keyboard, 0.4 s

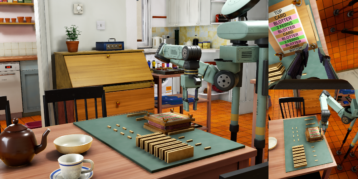R 254 329 1467, -1 100 0, 97 1 22, 30. Base. Camera 1199, 0 16 99, 100 2 0

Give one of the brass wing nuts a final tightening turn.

> d18 r71 w11 z31
